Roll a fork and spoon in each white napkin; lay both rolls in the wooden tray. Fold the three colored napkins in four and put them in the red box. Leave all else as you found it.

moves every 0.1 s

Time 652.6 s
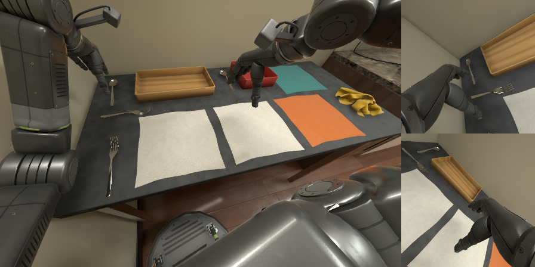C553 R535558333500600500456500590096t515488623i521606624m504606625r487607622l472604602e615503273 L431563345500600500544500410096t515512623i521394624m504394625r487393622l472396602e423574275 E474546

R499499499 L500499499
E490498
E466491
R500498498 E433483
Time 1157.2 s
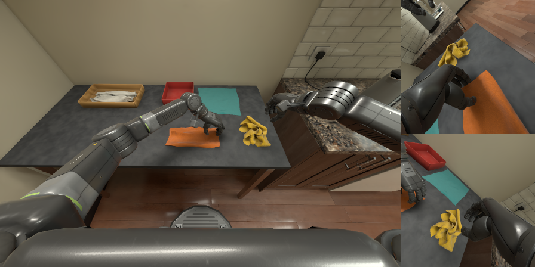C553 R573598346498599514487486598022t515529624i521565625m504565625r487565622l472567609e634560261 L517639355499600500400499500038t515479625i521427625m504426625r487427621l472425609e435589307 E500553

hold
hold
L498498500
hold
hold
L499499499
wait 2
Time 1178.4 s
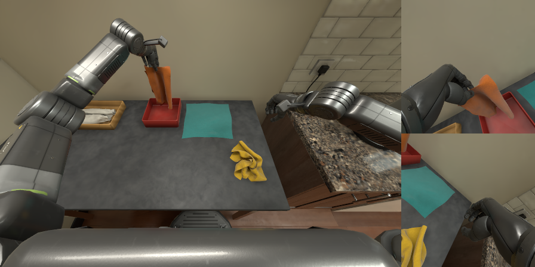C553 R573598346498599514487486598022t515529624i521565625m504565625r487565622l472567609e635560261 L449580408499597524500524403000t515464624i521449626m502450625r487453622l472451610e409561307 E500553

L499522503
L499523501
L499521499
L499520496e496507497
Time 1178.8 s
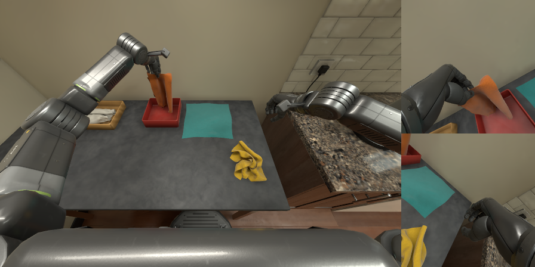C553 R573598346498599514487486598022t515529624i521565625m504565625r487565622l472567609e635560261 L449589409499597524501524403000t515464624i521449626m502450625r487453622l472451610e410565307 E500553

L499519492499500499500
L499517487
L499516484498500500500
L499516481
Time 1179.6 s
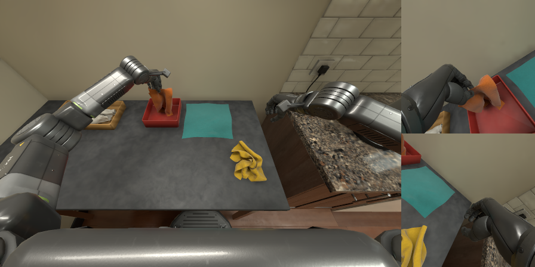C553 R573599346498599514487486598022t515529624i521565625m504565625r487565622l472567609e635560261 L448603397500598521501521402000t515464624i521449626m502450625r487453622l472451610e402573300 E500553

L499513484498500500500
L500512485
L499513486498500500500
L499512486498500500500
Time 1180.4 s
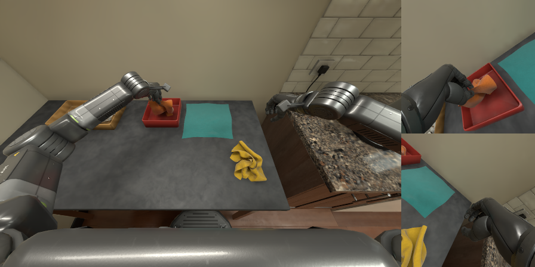C553 R573598346498599514487486598022t515529624i521565625m504565625r487565622l472567609e635560261 L448613386500599517501517401000t515464624i521449626m502450625r487453622l472451610e397578295 E500553

L499508487499500500500
L499508488
L499508488499500500500
L499507489499500500500
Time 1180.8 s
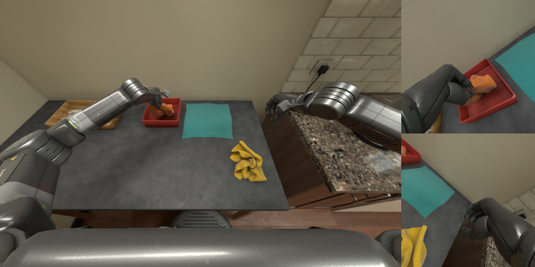C553 R573599346498599514487486598022t515529624i521565625m504565625r487565622l472567609e635560261 L448617382500599515500515401000t515464624i521449626m502450625r487453622l472451610e395580292 E500553

L499506489499500500500e494499495
L498507489499500500500
L499506489
L499504492499500500500
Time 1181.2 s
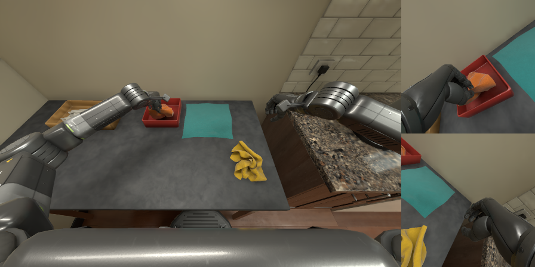C553 R573599346498599514487486598022t515529624i521565625m504565625r487565622l472567609e635560261 L448620378499599514500514401000t515464624i521449626m502450625r487453622l472451610e392580290 E500553

hold
hold
hold
hold
L500489505
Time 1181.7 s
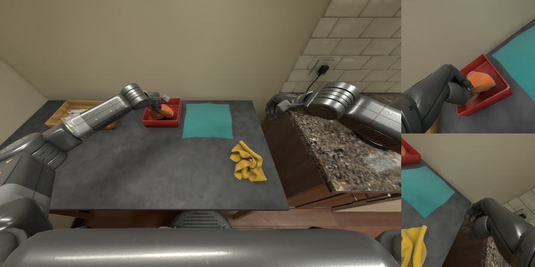C553 R573599346498599514487486598022t515529624i521565625m504565625r487565622l472567609e635560261 L447620378499599514501514401000t515464624i521449626m502450625r487453622l472451610e392580290 E500553

L500479511
L500472514
L499473513
L499472512
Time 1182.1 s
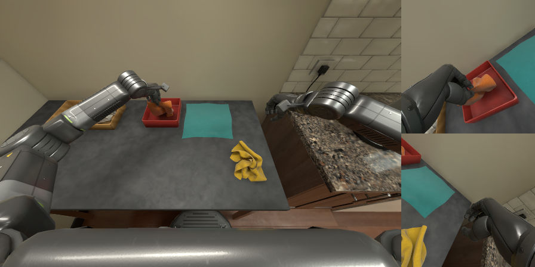C553 R573599346498599514487486598022t515529624i521565625m504565625r487565622l472567609e635560261 L447610383499599514501514401000t515464624i521449626m502450625r487453622l472451610e394576293 E500553

L498470511
L499468510
L498467508
L498464505500502500500
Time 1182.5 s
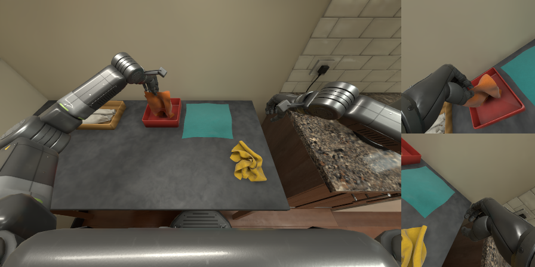C553 R573598346498599514487486598022t515529624i521565625m504565625r487565622l472567609e635560261 L447599387499599514500514401000t515464624i521449626m502450625r487453622l472451610e397572297 E500553

L498462501500503500500e500482505
L496456499501505500500e497479503
L493451498501507500500e496476502
L490450497500509499500
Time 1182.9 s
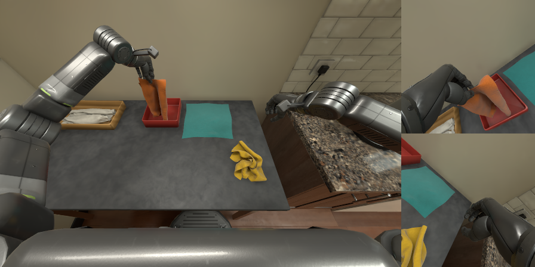C553 R573598346498599514487486598022t515529624i521565625m504565625r487565622l472567609e635560261 L446580388501599514492514401000t515464624i521449626m502450625r487453622l472451610e396564299 E500553

L488455496500509499500
L486469495499511500500
L484483494499513501500
L479494490499516501500
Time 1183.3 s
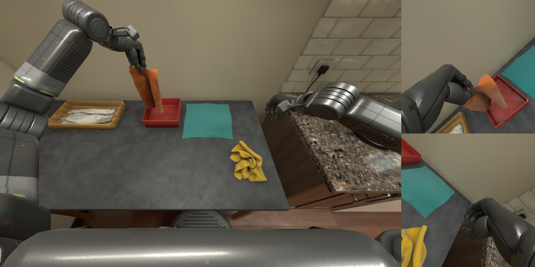C553 R573599346498599514487486598022t515529624i521565625m504565625r487565622l472567609e635560261 L440570386502599513477513404000t515464624i521449626m502450625r487453622l472451610e394558298 E500553

L474498486499518500500
L469499481499520500500
L465498477499520501500
L461499474498520501500
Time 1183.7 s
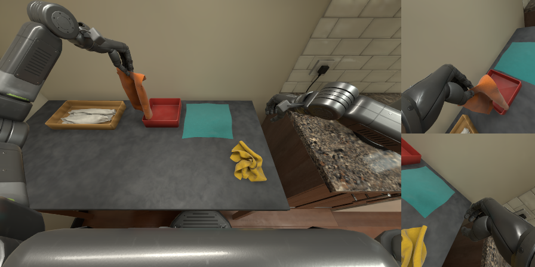C553 R573599346498599514487486598022t515529624i521565625m504565625r487565622l472567609e635560261 L428570378505599510452511413000t515464624i521449626m502450625r487453622l472451610e386559291 E500553

L459500472498520501500
L458499471498521501500
L459499471498520501500
L461499472498519501500
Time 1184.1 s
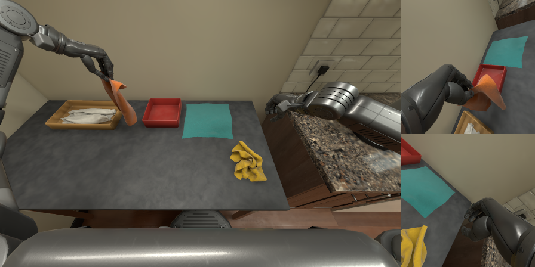C553 R573599346498599514487486598022t515529624i521565625m504565625r487565622l472567609e635560261 L412570367506600506430509429000t515464624i521449626m502450625r487453622l472451610e380559283 E500553

L463499473499519501500
L466499476499519501500
L469500478499518502500
L471501480499517502500
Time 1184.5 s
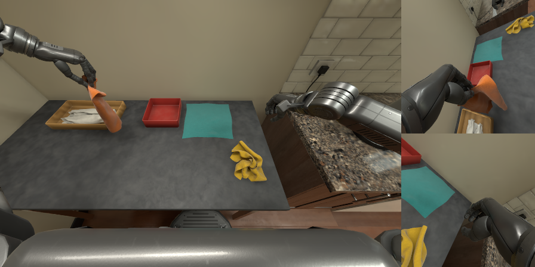C553 R573599346498599514487486598022t515529624i521565625m504565625r487565622l472567609e635560261 L399570358505600504415507448000t515464624i521449626m502450625r487453622l472451610e377558279 E500553

L473502481499516502500
L474504482499516502500e498492497
L476505482499515502500e498492499
L476506483499514502500e500496501
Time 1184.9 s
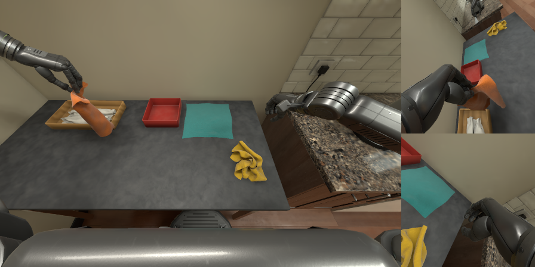C553 R573598346498599514487486598022t515529624i521565625m504565625r487565622l472567609e635560261 L388572351504600502406504467000t515464624i521449626m502450625r487453622l472451610e377556278 E500553

L477506484499513502500e501498502
L479507485499513502500
L480507485499513502500
L481507486500512502500
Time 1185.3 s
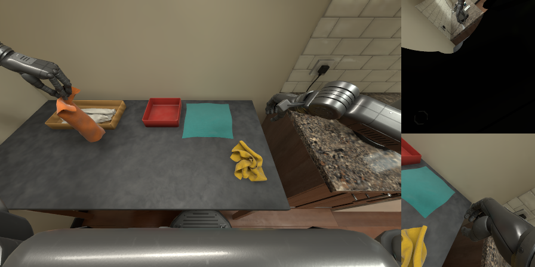C553 R573598346498599514487486598022t515529624i521565625m504565625r487565622l472567609e635560261 L380575345502600501401502484000t515464624i521449626m502450625r487453622l472451610e377555278 E500553

L482507486500511502500e498493499
L482507487499511502500e498486495
L483505487499510501500e497482495
L489503491500507501500e497487497
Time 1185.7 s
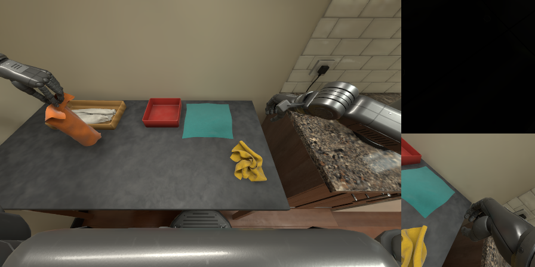C553 R573598346498599514487486598022t515529624i521565625m504565625r487565622l472567609e635560261 L373578341500600500400500498000t515464624i521449626m502450625r487453622l472451610e376551277 E500553

hold
hold
hold
L501499500
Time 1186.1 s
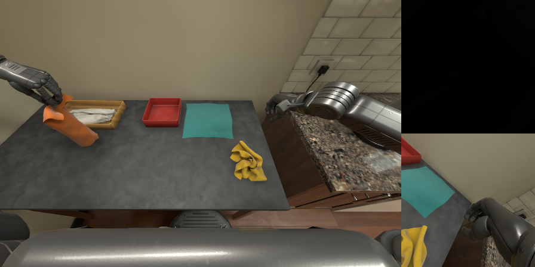C553 R573598346498599514487486598022t515529624i521565625m504565625r487565622l472567609e635560261 L372578340500600500400500500000t515463624i521449626m502450625r487453622l472451610e376549277 E500553

hold
hold
hold
hold
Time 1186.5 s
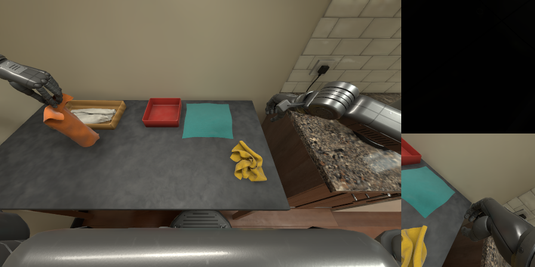C553 R573598346498599514487486598022t515529624i521565625m504565625r487565622l472567609e635560261 L372578340500600500400500500000t515463624i521449626m502450625r487453622l472451610e376549277 E500553

L502499499
hold
hold
hold
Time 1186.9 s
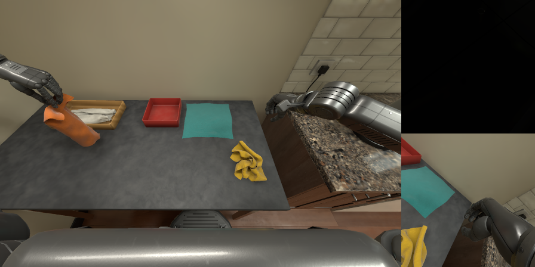C553 R573598346498599514487486598022t515529624i521565625m504565625r487565622l472567609e635560261 L372578340500600500400500500000t515463624i521449626m502450625r487453622l472451610e376549277 E500553

hold
hold
hold
hold
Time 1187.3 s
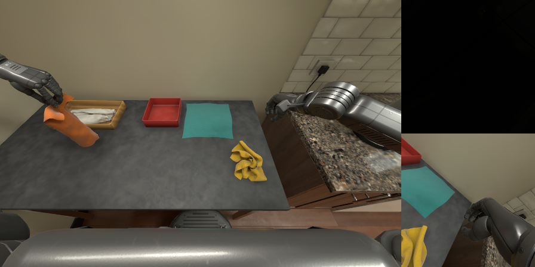C553 R573598346498599514487486598022t515529624i521565625m504565625r487565622l472567609e635560261 L372578340500600500400500500000t515463624i521449626m502450625r487453622l472451610e376549277 E500553

hold
hold
hold
hold
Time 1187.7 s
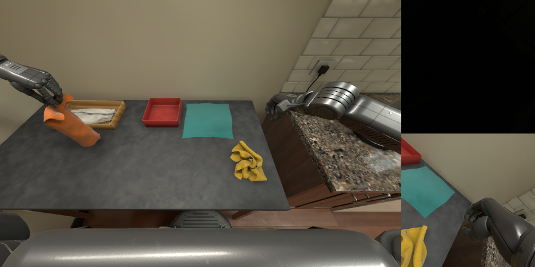C553 R573598346498599514487486598022t515529624i521565625m504565625r487565622l472567609e635560261 L372578340500600500400500500000t515463624i521449626m502450625r487453622l472451610e376549277 E500553

hold
hold
hold
hold
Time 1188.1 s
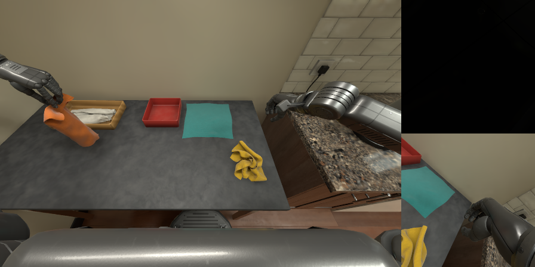C553 R573598346498599514487486598022t515529624i521565625m504565625r487565622l472567609e635560261 L372578340500600500400500500000t515463624i521449626m502450625r487453622l472451610e376549277 E500553

hold
hold
hold
hold
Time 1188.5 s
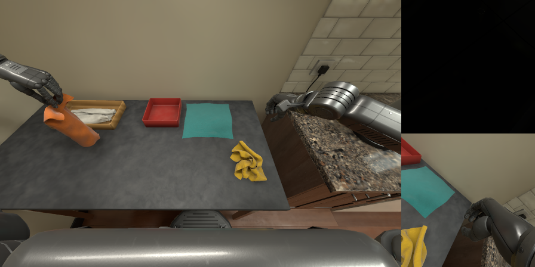C553 R573598346498599514487486598022t515529624i521565625m504565625r487565622l472567609e635560261 L372578340500600500400500500000t515463624i521449626m502450625r487453622l472451610e376549277 E500553

hold
hold
hold
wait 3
L506504497
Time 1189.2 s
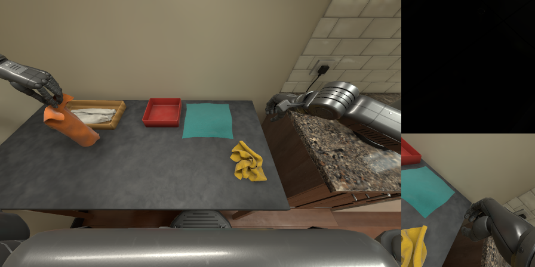C553 R573598346498599514487486598022t515529624i521565625m504565625r487565622l472567609e635560261 L372578340500600500400500500000t515463624i521449626m502450625r487453622l472451610e376549277 E500553

L510509496
L513513495
L513513496
L513514496
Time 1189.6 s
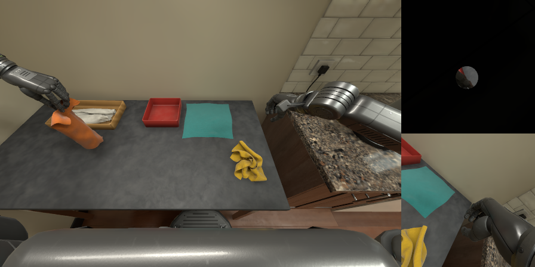C553 R573598346498599514487486598022t515529624i521565625m504565625r487565622l472567609e635560261 L376582339499600500400499500000t515463624i521449626m502450625r487453622l472451610e374552273 E500553

L514514496
L515514496
L516514497
L516514497
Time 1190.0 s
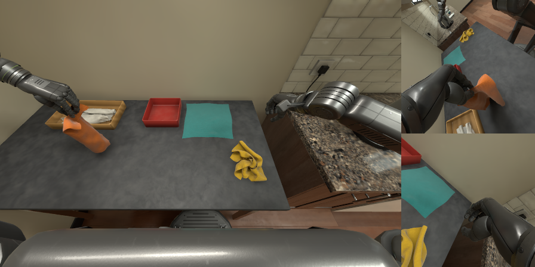C553 R573598346498599514487486598022t515529624i521565625m504565625r487565622l472567609e635560261 L382589338499600500400499500000t515463624i521449626m502450625r487453622l472451610e372555269 E500553

L517515496
L519515496
L520515496
L521516496
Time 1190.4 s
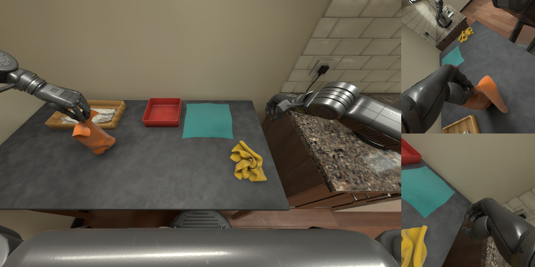C553 R573598346498599514487486598022t515529624i521565625m504565625r487565622l472567609e635560261 L389595337499600500400499500000t515463624i521449626m502450625r487453622l472451610e371557266 E500553

L522517496
L523517496
L524517497
L525518497
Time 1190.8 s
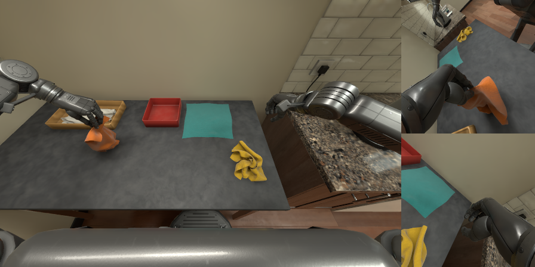C553 R573598346498599514487486598022t515529624i521565625m504565625r487565622l472567609e635560261 L398603336500600500400500500000t515463624i521449626m502450625r487453622l472451610e370559264 E500553

L526518497
L527518496
L527518497e500501499
L528518497e501502502
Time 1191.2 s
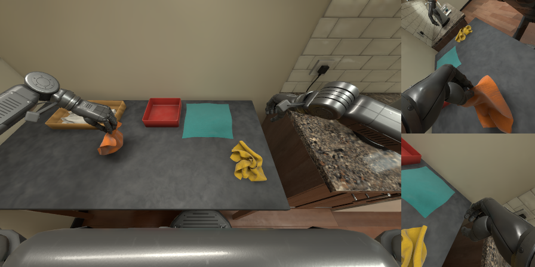C553 R573598346498599514487486598022t515529624i521565625m504565625r487565622l472567609e635560261 L407609335499600500400499500000t515463624i521449626m502450625r487453622l472451610e370561264 E500553

L528518497
L528520496
L528520497
L528520497
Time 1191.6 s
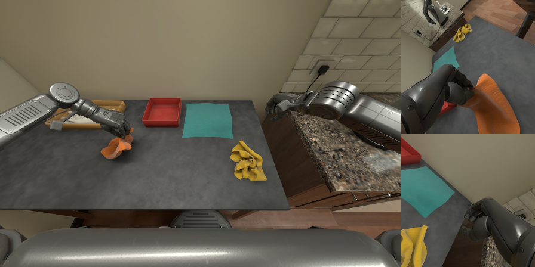C553 R573598346498599514487486598022t515529624i521565625m504565625r487565622l472567609e635560261 L419618334499600500400499500000t515463624i521449626m502450625r487453622l472451610e371563265 E500553

L529519497
L528520496
L528519497
L527518497
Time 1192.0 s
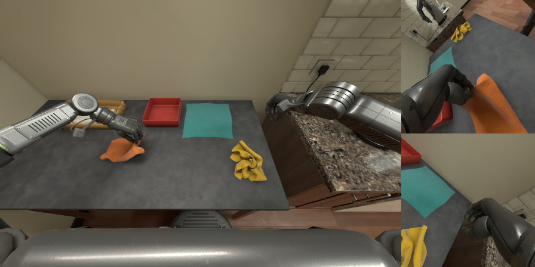C553 R573598346498599514487486598022t515529624i521565625m504565625r487565622l472567609e635560261 L430626333499600500400499500000t515463624i521449626m502450625r487453622l472451610e373567268 E500553

L528516497
L527515498
L527514498
L526512499e508506511
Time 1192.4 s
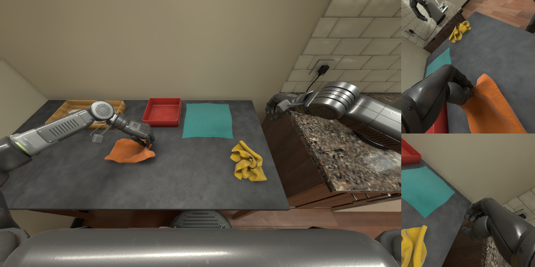C553 R573598346498599514487486598022t515529624i521565625m504565625r487565622l472567609e635560261 L440632332500600500400500500000t515463624i521449626m502450625r487453622l472451610e376571272 E500553

L525511499
L525509499
L525509499
L523507499
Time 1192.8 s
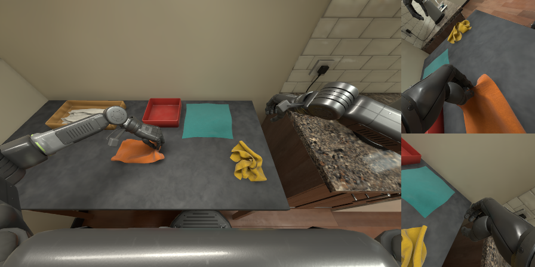C553 R573599346498599514487486598022t515529624i521565625m504565625r487565622l472567609e635560261 L450637332500600500400500500000t515463624i521449626m502450625r487453622l472451610e379574277 E500553

L522507499
L522506499
L522505500
L520505499
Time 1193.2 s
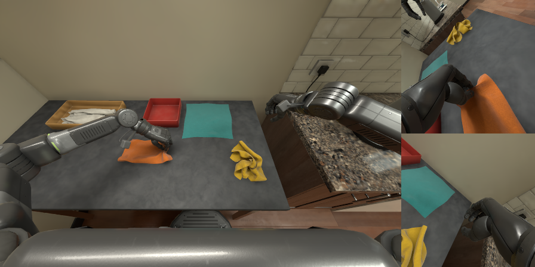C553 R573599346498599514487486598022t515529624i521565625m504565625r487565622l472567609e635560261 L459640332500600500400500500000t515463624i521449626m502450625r487453622l472451610e383577281 E500553

L519505499
L520504499e509502511
L519503500
L519502500
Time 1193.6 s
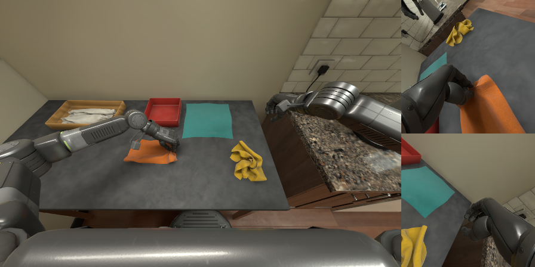C553 R573598346498599514487486598022t515529624i521565625m504565625r487565622l472567609e635560261 L467642332500600500400500500000t515463624i521449626m502450625r487453622l472451610e387579285 E500553

L517502500
L511502499
L504501499
hold
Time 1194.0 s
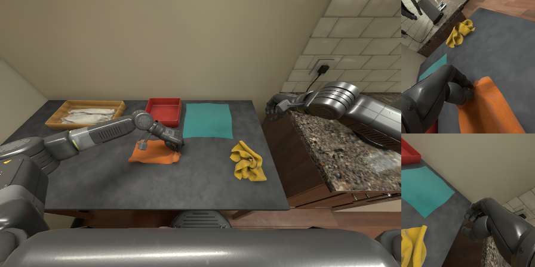C553 R573598346498599514487486598022t515529624i521565625m504565625r487565622l472567609e635560261 L472643332500600500400500500000t515464624i521449626m502450625r487453622l472451610e389580287 E500553

hold
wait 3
L498500499
hold
hold
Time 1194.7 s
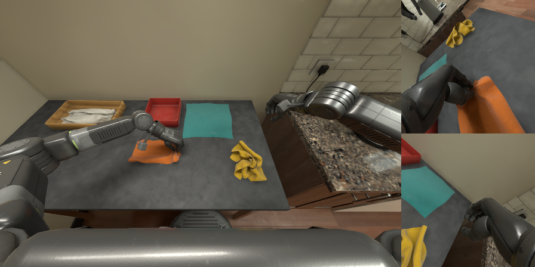C553 R573598346498599514487486598022t515529624i521565625m504565625r487565622l472567609e635560261 L472643332500600500400500500000t515463624i521449626m502450625r487453622l472451610e389580287 E500553

hold
L500493500500500497500
L500486500500500494500
L499482499500500492500
L499483499500500491500
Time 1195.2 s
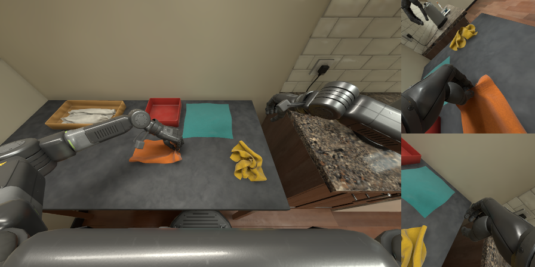C553 R573598346498599514487486598022t515529624i521565625m504565625r487565622l472567609e635560261 L472639332506600500400506500000t515463624i521449626m502450625r487453622l472451610e388580285 E500553

L498486499500500490500
L498490500500500490500
L497497500
L497504499
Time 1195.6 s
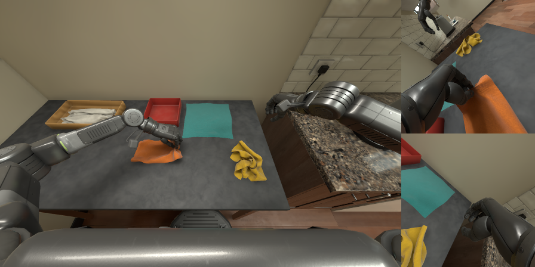C553 R573598346498599514487486598022t515529624i521565625m504565625r487565622l472567609e635560261 L472635332517598500402517500000t515463624i521449626m502450625r487453622l472451610e385581282 E500553

L495510499500500501500
L494514500500500504500
L494515499500500507500
L496513499500500509500
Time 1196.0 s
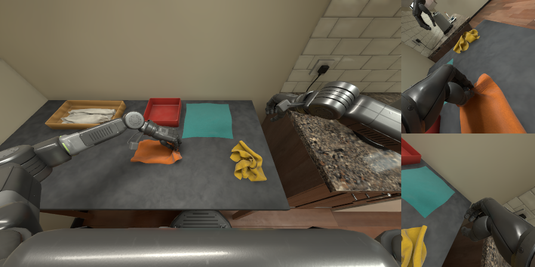C553 R573598346498599514487486598022t515529624i521565625m504565625r487565622l472567609e635560261 L470640332513599500401513500000t515463624i521449626m502450625r487453622l472451610e386582282 E500553

L498511499500500510500
L499508500500500510500
L499505499500500507500
hold
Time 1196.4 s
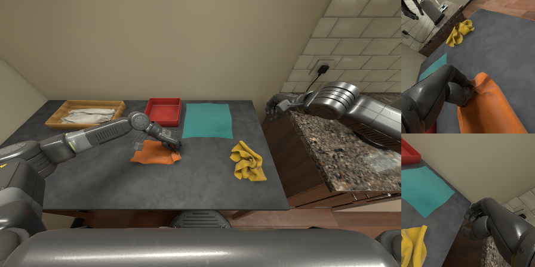C553 R573598346498599514487486598022t515529624i521565625m504565625r487565622l472567609e635560261 L469644332501600500400501500000t515463624i521449626m502450625r487453622l472451610e388581285 E500553

L500500499
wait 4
L499500499
hold
L499501500
hold
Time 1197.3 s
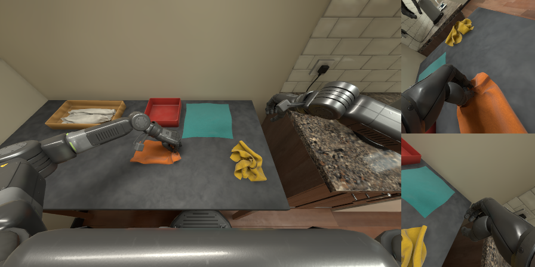C553 R573598346498599514487486598022t515529624i521565625m504565625r487565622l472567609e635560261 L469644332500600500400500500000t515463624i521449626m502450625r487453622l472451610e388581285 E500553

hold
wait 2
L501500499t504469485i498517492m502507496r500497500l499497500
L502500499t501488495i500500499m502494500r499489501l498490501
L504499499t500512500i499481501m501479501r499477502l498478501
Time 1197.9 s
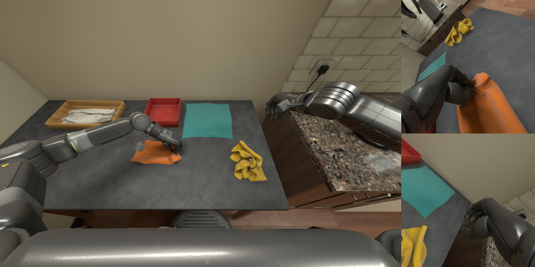C553 R573598346498599514487486598022t515529624i521565625m504565625r487565622l472567609e635560261 L470644332500600500400500500001t516462623i522447626m503445625r487446622l471444610e388581285 E500553

L504499499t499521501i499477501m501478501r500477500l501475500
L504499499t499525501i499481499m501485499r501485499l501483499
L503499499t500513500i500488498m501490499r501491498l501491499
L503499500t500504500i500494499r501494499l501495499
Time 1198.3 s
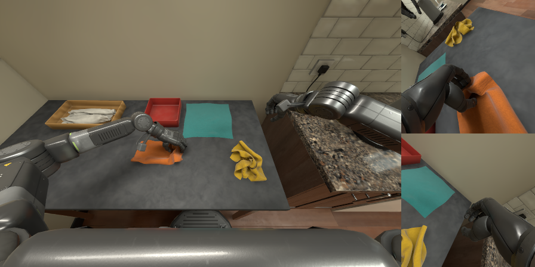C553 R573598346498599514487486598022t515529624i521565625m504565625r487565622l472567609e635560261 L471644332500600500400500500046t515485624i521424625m504424625r487425622l471422610e389581286 E500553

L503499500r500496500
L503499500
L503499499
L504499499
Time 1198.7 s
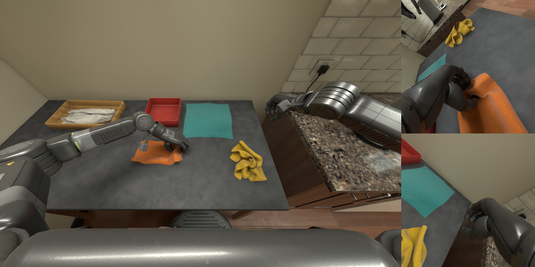C553 R573598346498599514487486598022t515529624i521565625m504565625r487565622l472567609e635560261 L472644332500600500400500500048t515485625i521422625m504422625r487422622l472420609e390582287 E500553

L504499499
L503499499
L503499499
L503499499
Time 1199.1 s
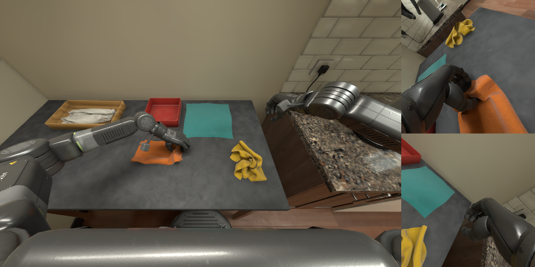C553 R573598346498599514487486598022t515529624i521565625m504565625r487565622l472567609e635560261 L474644332500600500400500500048t515485625i521422625m504422625r487422622l472420609e391582287 E500553

L503499500
L502499500
hold
hold
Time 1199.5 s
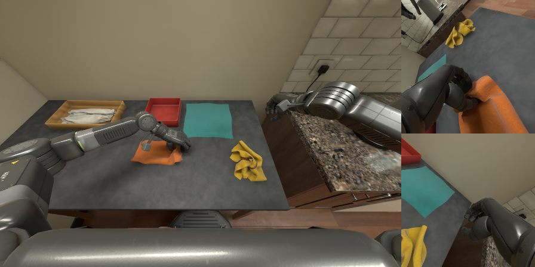C553 R573598346498599514487486598022t515529624i521565625m504565625r487565622l472567609e635560261 L475644332500600500400500500048t515485625i521422625m504422625r487422622l472420609e391582288 E500553

hold
hold
hold
hold
L499492499
